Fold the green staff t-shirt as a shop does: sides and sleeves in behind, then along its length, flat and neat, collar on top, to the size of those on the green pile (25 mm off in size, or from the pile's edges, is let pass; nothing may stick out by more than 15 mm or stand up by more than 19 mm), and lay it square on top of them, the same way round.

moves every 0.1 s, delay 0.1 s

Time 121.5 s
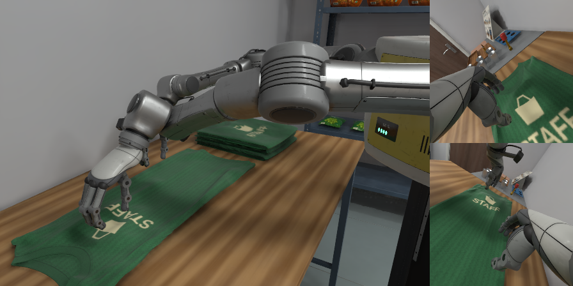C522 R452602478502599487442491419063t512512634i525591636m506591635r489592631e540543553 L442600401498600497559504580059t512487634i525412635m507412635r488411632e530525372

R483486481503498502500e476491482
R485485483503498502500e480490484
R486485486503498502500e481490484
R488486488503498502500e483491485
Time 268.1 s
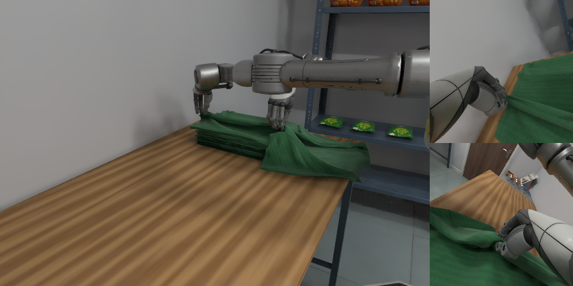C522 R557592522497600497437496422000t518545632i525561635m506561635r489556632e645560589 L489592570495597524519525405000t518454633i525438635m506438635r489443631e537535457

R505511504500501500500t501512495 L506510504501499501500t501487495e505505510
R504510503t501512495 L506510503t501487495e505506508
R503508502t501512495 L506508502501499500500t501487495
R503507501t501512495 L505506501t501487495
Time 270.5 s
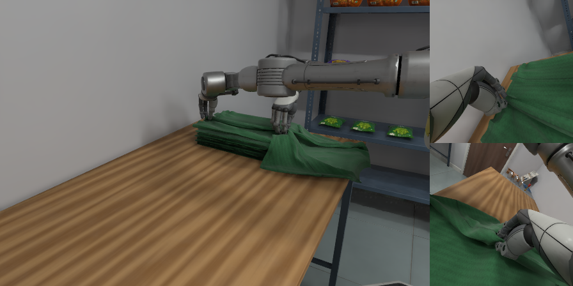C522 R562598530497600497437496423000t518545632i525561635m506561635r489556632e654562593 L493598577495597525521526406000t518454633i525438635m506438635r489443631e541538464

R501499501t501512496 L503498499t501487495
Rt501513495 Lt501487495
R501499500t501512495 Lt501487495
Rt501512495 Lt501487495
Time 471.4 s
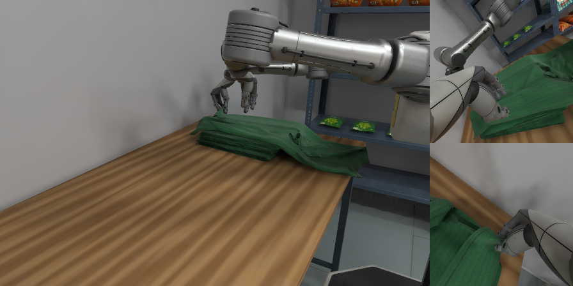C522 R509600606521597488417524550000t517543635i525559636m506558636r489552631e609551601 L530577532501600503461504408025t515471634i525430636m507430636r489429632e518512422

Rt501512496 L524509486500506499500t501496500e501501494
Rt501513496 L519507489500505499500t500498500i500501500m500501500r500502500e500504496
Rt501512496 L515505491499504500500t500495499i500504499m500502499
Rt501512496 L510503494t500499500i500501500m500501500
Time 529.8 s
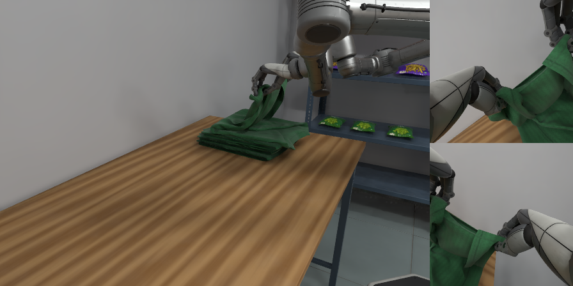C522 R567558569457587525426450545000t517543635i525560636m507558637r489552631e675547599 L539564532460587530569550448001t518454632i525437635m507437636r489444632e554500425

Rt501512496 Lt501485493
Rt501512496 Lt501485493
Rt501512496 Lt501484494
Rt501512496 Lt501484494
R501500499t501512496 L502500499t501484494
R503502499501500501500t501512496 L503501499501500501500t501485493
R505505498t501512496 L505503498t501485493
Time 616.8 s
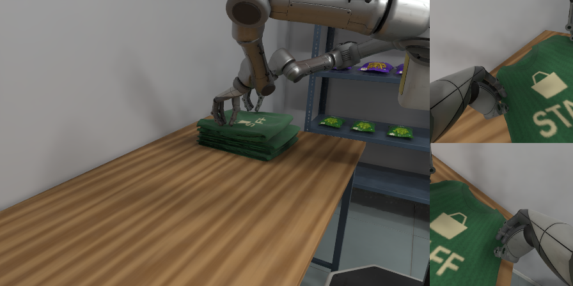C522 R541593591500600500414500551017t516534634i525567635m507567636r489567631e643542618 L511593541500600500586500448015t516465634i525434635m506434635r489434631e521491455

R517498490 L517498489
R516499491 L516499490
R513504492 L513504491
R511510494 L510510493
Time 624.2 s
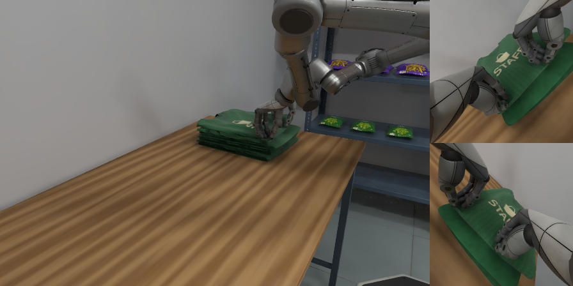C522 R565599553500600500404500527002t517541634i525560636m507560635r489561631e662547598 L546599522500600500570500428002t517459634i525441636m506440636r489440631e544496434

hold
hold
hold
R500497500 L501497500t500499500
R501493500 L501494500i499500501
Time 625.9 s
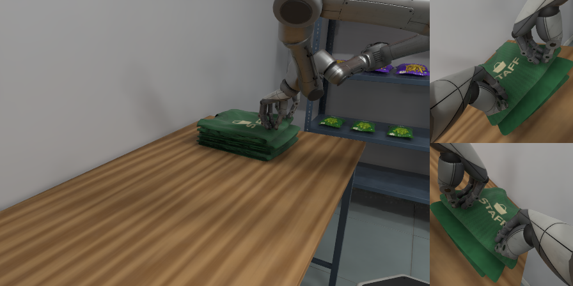C522 R570592561500600500404500527003t517541634i525560636m507560635r489560631e669541604 L552593530500600500570500428002t517458634i525440636m506440636r489440631e546491442

R502513501 L502514501
R501512500 L501511500
R501509499 L501508499
R501506499 L501506499
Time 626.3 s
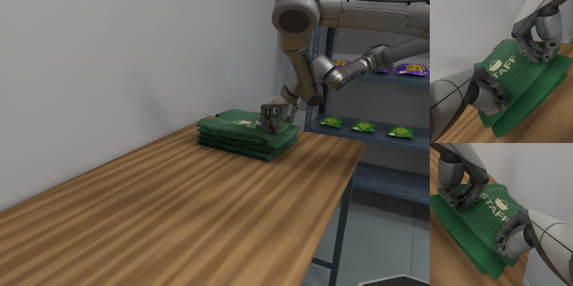C522 R571597563500600500404500527002t517541634i525560636m507560635r489560631e671544603 L552598531500600500570500428002t517458634i525440636m506440636r489440631e546496444

Lt500501500
Lm500499500
hold
Rm500500501
hold
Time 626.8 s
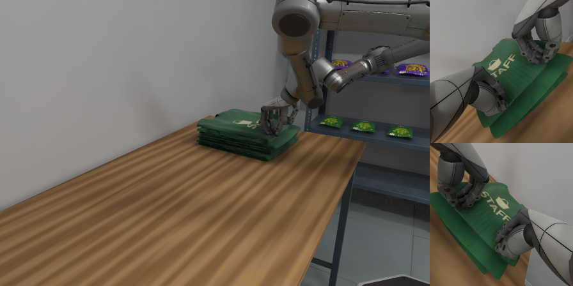C522 R571599563500600500404500527002t517541634i525560636m507560636r489560631e671545603 L553599531500600500570500428002t517459634i525440635m506440635r489440631e546498444

hold
Rm500501500
hold
R500497499 L501498499
R500494500 L501495499
R501490500 L501491500e501492501
R502487500 L501488500e502489502
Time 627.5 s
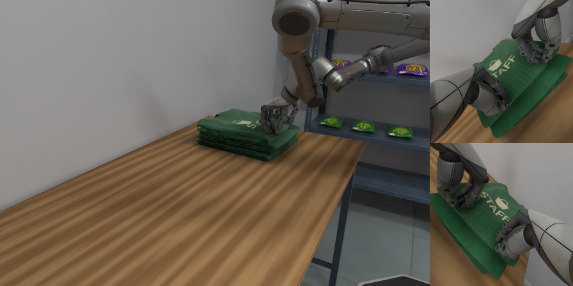C522 R571598563500600500404500527003t517541634i525560636m507560635r489560631e671545603 L553598531500600500570500428002t517459634i525440635m506440635r489440631e546497444

R502486501 L502487501e502490503
R502488502 L503489502e502493504
R503491505m500499500 L505492506e502495506
R505495508 L507495509e504499512
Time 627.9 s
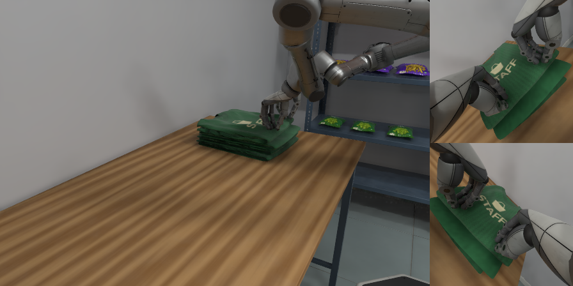C522 R571593564500600500404500527003t517541634i525560636m507560636r489560631e672541604 L553594533500600500570500428003t517459634i525440635m506440635r489440631e546493444

R507496512 L508496512e504499513
R509498513 L509497513e505499515
R508499512 L509499512
R506502509 L507502510
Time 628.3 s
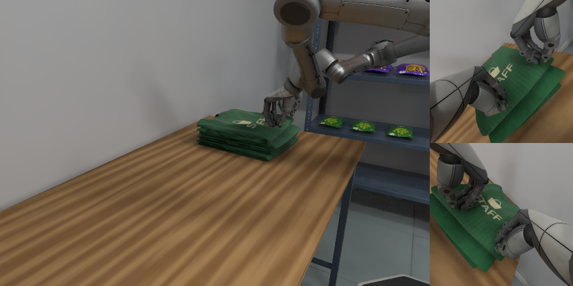C522 R574592569500600500404500527002t517541634i525560636m507559635r489560631e676539607 L557593538500600500570500428003t517459634i525440635m506440635r489440631e548492449

R504507506 L504507506
R503512504e502503499 L503513503
R501513501 L502513501
R501511499 L501512499
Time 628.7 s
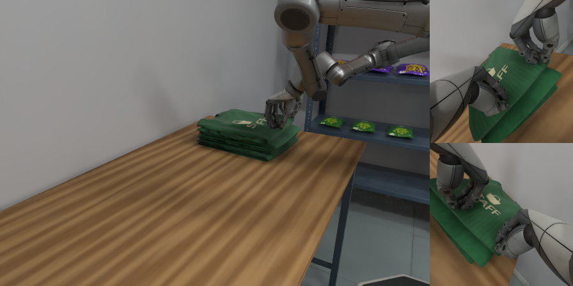C522 R576596572500600500404500527002t517541634i525560636m507559635r489560631e679540607 L558597541500600500570500429003t517459634i525440635m506440635r489440631e549495453

R501508498 L501508499
R501505499 L501505499
R500503499 L500502499
L500501498
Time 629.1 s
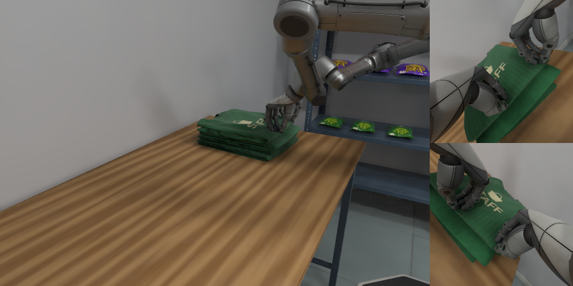C522 R576599572500600500404500527002t517541634i525560636m507559635r489560631e679542607 L558600541500600500570500428003t517459634i525440635m506440635r489440631e549498454

Rm500501500 Lm500501500
Lt500499500
R501499499
R501496499 L500497499r499499500
R500493499 L500493499
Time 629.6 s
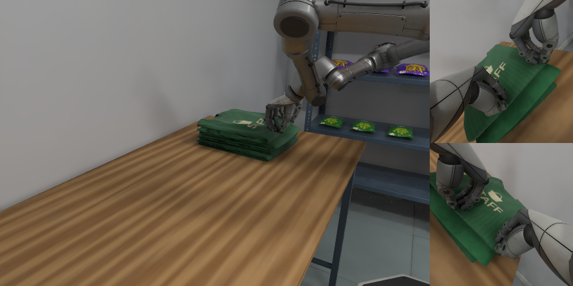C522 R576599572500600500404500527002t517541634i525560636m507560635r489560631e679542607 L558600541500600500570500428002t517459635i525440635m506440636r489440631e549499454

R499490498i500499499 L499489498e501490500
R500488497500501500500 L499486496500499500500
R500488496500502500500 L498487494500498500500r501500500
R499490495500502500500i500501501 L497490493500498500500
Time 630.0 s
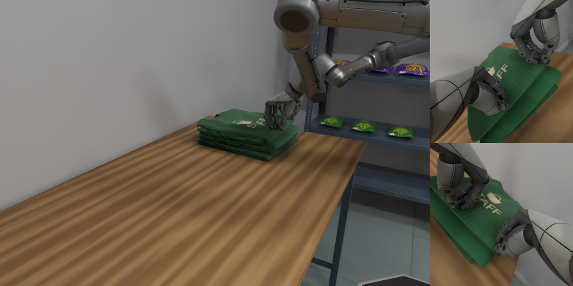C522 R575596572500600500404500528002t517541634i525559635m507560635r489560631e679540607 L558596540500600500570500429002t517458634i525440635m506441635r488439631e549495453

R497494494501503500500 L494494490500497500500
R495496492501504500500 L492496487500496500500t500501500
R495497490500504500500 L490498483500496500500
R495497489500504500500 L489498482500496500500e496498487
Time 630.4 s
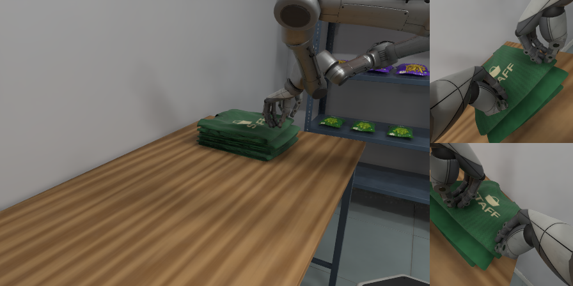C522 R574593570500600500405499532003t517541634i525560636m507560635r489560631e676540606 L556593537500600500573500432002t517458634i525440636m506441635r489439631e548493450

R495498489500504500500 L490498482500497500500e497497488
R495500490 L491499484500497500500e497500489
R497504492 L492504486e497503490
R497508493 L493508489
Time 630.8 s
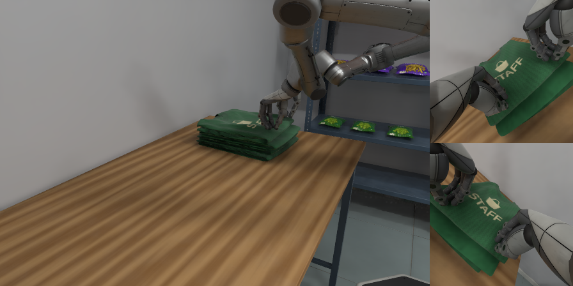C522 R572593566500600500407500537003t517541634i525560636m507560635r489560631e672542604 L551593530500600500576500436002t517459634i525440636m506441635r489439631e546492444

R499512495 L496511493
R500511498 L499511497
R501509499 L501510499
R501506499 L501507499
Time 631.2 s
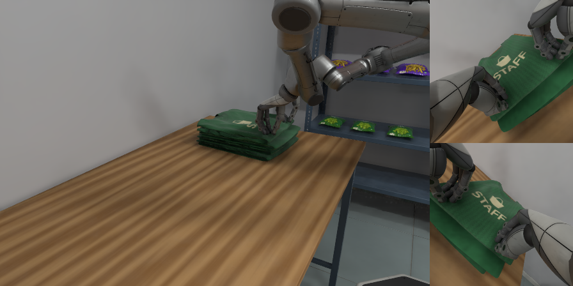C522 R571597564500600500407500537003t517541634i525560636m507560635r489560631e671545603 L549597527500600500577500436002t517459634i525440635m506441635r489439631e545495441

R501504499
Rm500499500e497498499 L501501499
Lt500499500m500499500
hold
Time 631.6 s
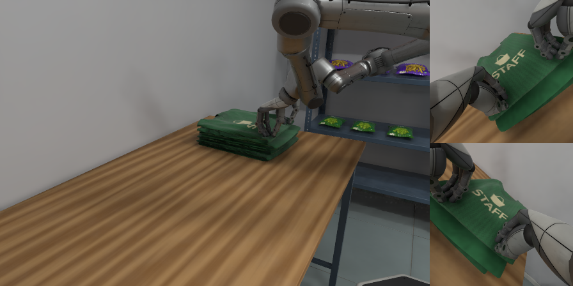C522 R571599564500600500407500537003t517541634i525560636m507560635r489560631e671546602 L549599527500600500577500436003t517459634i525440636m506441635r489439631e545497442

hold
Ri500500499 L501500498
R503500498 L502500497
R504500497 L503501497
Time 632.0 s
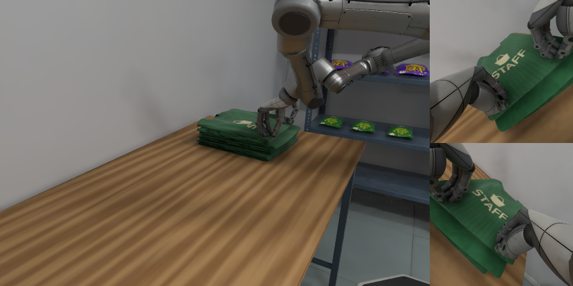C522 R571599564499600500407500537002t517541634i525560635m507560635r489560631e671546602 L549599527500600500577500436002t517458634i525440636m506440635r489439631e545497441

R504499497 L504501497i499500500
R503499498 L504500498
R503500498i500499501 L504500498
L503500498
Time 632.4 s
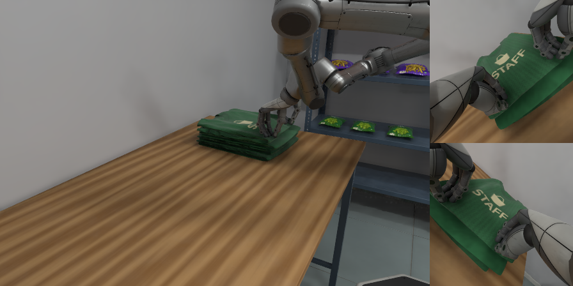C522 R572599563499600500407500537002t517541634i525560635m507560635r489561631e671546603 L550599527500600500577500436002t517458635i524440636m506440635r489439631e545497441

Li500501500m500501500
R501499499m499500500
L501500499i501501499
hold
R499499500i501501500m500501500 L500500500
R498499501 L498500501
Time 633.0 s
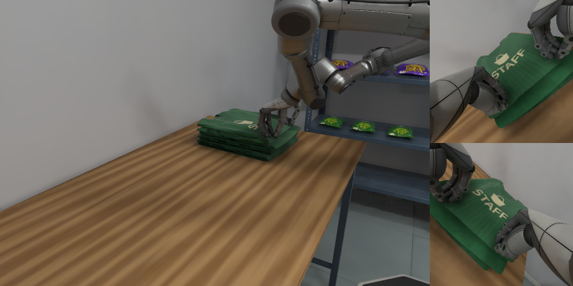C522 R573599563500600500407500537002t517541634i525559636m506560635r489561631e672546603 L551599526500600500577500436001t517458634i525441635m506440635r489439631e545497441

R496499502m501501500 L496499502
R496499502i500501500 L496499502i500499501m501500500
R497498501 L497498501m501499500
R499496500t500499500i500502500m500501500r500501500 L499496500501500501500t500501500i500498501m500498500
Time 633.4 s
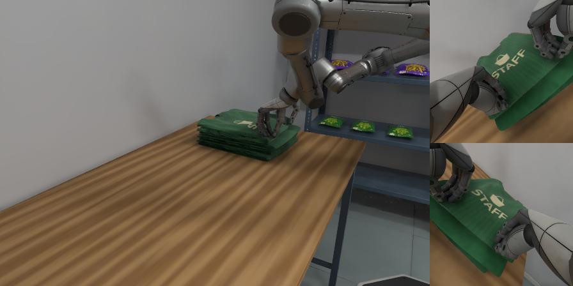C522 R571599564500600500407500537002t517541634i525559635m507560635r489560631e671546602 L549599527500600500577500436001t517459635i525441635m507441635r489439631e545497441

R500492499501501502500i500503500 L500492499502500502500
R501490499502501503500t500498500i500504500m500502500r500501500 L501490499502500503500t500502500i500497501r500499500e500496499
R502490499502500504500i500502500r500501500 L501490499503500503500i500498500m500499500e500496498
R502491499502500504500t500498500i500502500m500502500r500502500 L501491499503500504500m500499500r500499500
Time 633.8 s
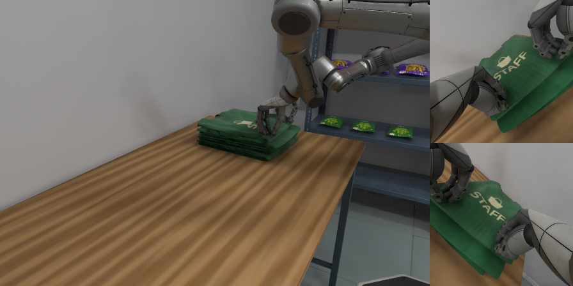C522 R571597564498600501407497538005t517540634i525562635m507561635r489561631e671545603 L549597527498600502577503436004t517460635i525439636m507439635r489439631e545496440

R503495498502500505500t500498500m500502500r500502500 L502495497503500504500t500502500i500498500m500497500r500498500
R504498498502500506500t500498500i500502500m500502500r500503500 L504497497504500505500i500499500m500498500
R507500497503500508500t499496500i500504500m500504500r500504500 L506500495505500506500t499504500i500496500m500496500r500495500
R509500495504501509500t500498500i500502500m500502500r500502500 L508500494506499507500t500501500i500499500m500499500r500499500
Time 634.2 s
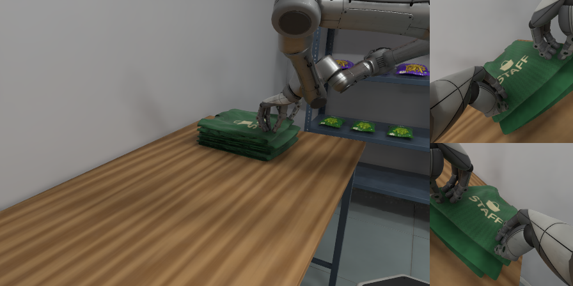C522 R571595564490599504408490537010t516538634i525564635m507563635r489564631e674547603 L549594527492599507576510436008t517462634i525437636m507437635r489437631e545497439

R510501494504501509500t499495500i500504500m500505500r500505500 L510501493506499507500t499504500i500496500m500496500r500496500
R510501494504501509500t500498500i500502500m500502500r500502500 L510501493506499507500t500501500i500499500m500499500r500499500
R509501494503500508500t499495500i500505500m500505500r500505500e512510497 L509502493505499507500t499504500i500496500m500496500r500496500
R508502495503500507500t499495500i500505500m500504500r500504500 L507502494504500506500t499506500i500494500m500494500r500494500
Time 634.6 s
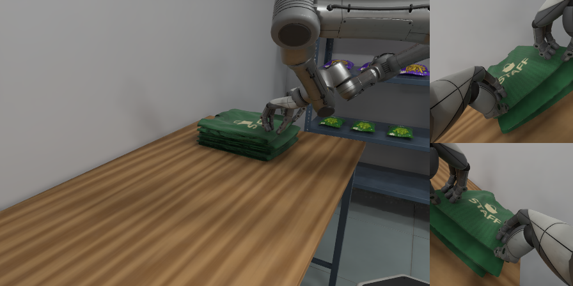C522 R574595563478597510410476537018t516533634i525568635m507568635r489569631e680553602 L552595525482597515575523439015t516465634i525434636m507434635r489433631e544503437

R505502497r500504500 L505502497503500503500
R503503498t500498500 L503504498
R501504499 L501505499e500503504
R501506499 L500506499
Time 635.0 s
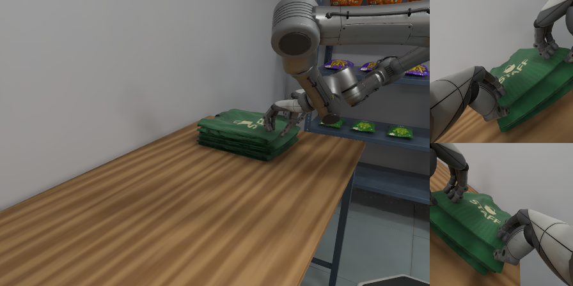C522 R576595561472595512412469537027t515529634i525573635m507572635r489573631e683556601 L554596524477595519574530440026t515471635i525428636m507428635r489427631e544507437

R500507499 L500506499
R500506499 L501506499
R501505499 L501505499
R501503499 L501504499
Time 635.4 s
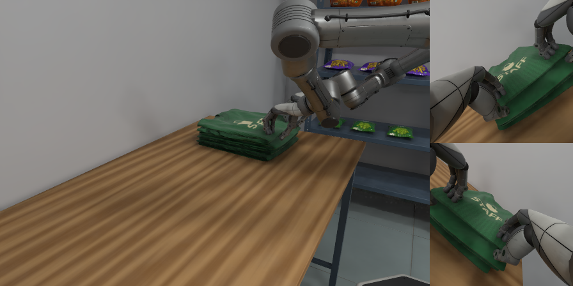C522 R576599561472595512412470537028t515529634i525573635m507572635r489573631e683558600 L554599524477596519574530440027t515471634i525428636m507428635r489427631e544509438

R501502499
hold
hold
hold
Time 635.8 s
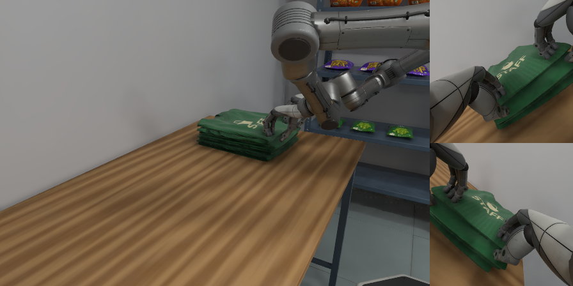C522 R576600561472595512412469537028t515529634i525573635m507572635r489573631e684558600 L554600524477595519574530440027t515471634i525428636m507428635r489427631e544510438

R500499500500500501500i500499500 L500499499501500501500
R500499500501500502500t500501500m500499500r500498500 Lt500499500i500501500m500501500r500501500
R500500500501500502500t500502500i499500500m499500500r500497500 L500500500501500502500
R500500499501500503500t501507499i499498500m500499500r500495500 L500500500502500503500t500498500i500502500r500502500
R499500499501500503500t500502500i500498500m500498500r500499500 L500500500503500503500t500497499r500504500
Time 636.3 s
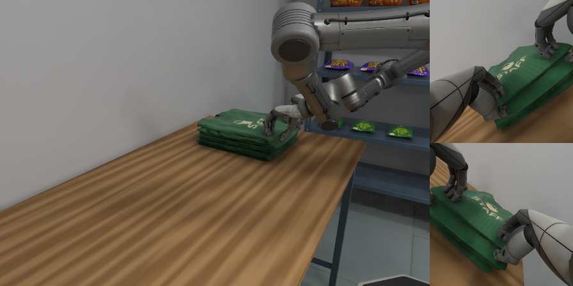C522 R576600562470595513413468536026t515530634i525572635m506572635r489572631e684559600 L554600524475595520574532441025t515470634i525429636m507428635r489428631e544511438

R499500500502500504500t500502500i500499500m500499500r500498500 L499500500503500503500t501492498i500504499m500501500r500506500
R499500500502500504500t500506498i500497499m500498499r500497500 L499500500503500504500t500498500i500502500m500502500r500502500
R499499500502500504500t500501500i500498500m500498500r500497500e501502498 L499500500503500504500i500501500m499500500r500502500
R499499499502500504500t500501501i500497501m500496501 L500499500503500504500t500496499i499504499m500501500r500502500
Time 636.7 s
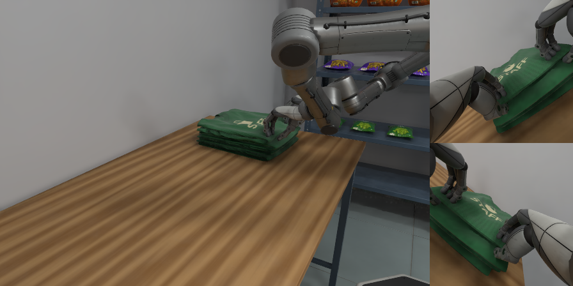C522 R575600562465593515415462536020t516534634i525570635m506570635r489568631e686561599 L553600524471593524572537442017t516465633i525432635m507430635r489433631e544514438

R499499500502500504500t500500501r500498500 L500499500503500503500t500499500i500502500m500502500
R499500500501500503500t500502500i500496500m500496500 L500500500502500502500t500498500i500503500m500504500e501502503
R499499500t500503499m500499499r500495500 L499500500t500499501i500503501m500504501r500503500
R499499500t500500501m500499500r500498500 L499499501500500501500t500497500m500504500
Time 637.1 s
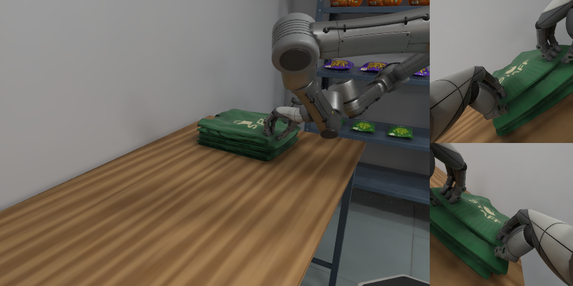C522 R574600562461590517417457535014t516536634i525566636m506566635r489565631e687562598 L552600525467590527571543443015t516464634i525434635m506432635r489435631e544516438

R499498500t500503500i500496500m500496500r500497500 L499498500t501497500i500504500m500505500r500503500
L499497500500500500500t500499500i500502500m500501500r500504500
R499498500t500504499m500499500r500496500 L499498500500500499500t500494498i500504498m500502499r500505500
R499498500500500499500t501510497i499495498m500498499r500496500 L500498500499500499500t500499500i500503500m500502500r500502500
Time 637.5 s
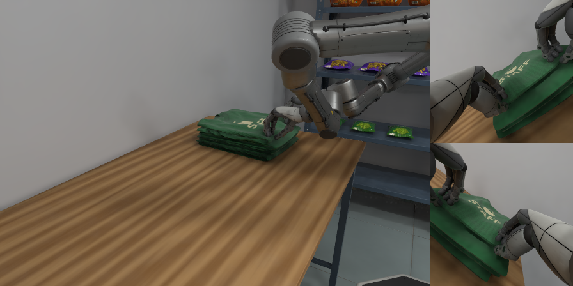C522 R574600563460590517417457535007t517538634i525562635m506562635r489562632e686562598 L552600525466590527570543443007t517461634i525439636m506437635r489439631e544515439

R499498499499500498500t501516495i499492497m500497498 L500498500499500499500t500498500i500504500m500504500r500504500
R500498499t501514495 L500498500t500499501m500504500r500505500
Rt500509496m500498499 L500498500500500499500t500497501i500505500m500505500r500505500
Rt500508497i499495498m500498500r500499500 Lt501496500m500505500r500505500
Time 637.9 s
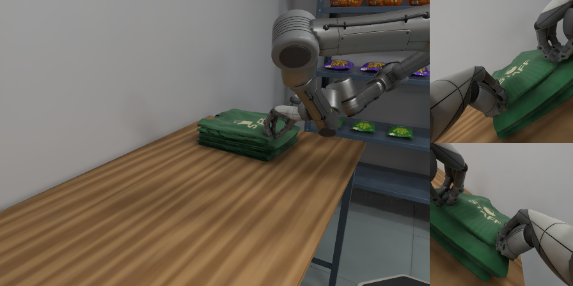C522 R573599563462591516416459535000t518548631i524558634m506559633r489558632e685561598 L551599526468591526571541443001t517459634i525443635m506440635r489444632e544514438

Rt500507497 Lt501495500i500505499m500505500
Rt500507498 Lt501494500i500504499m500505500
Rt500508498i499493498r500499500 Lt501494500m500505500
Rt500508497 Lt501494499i499501499m500501499
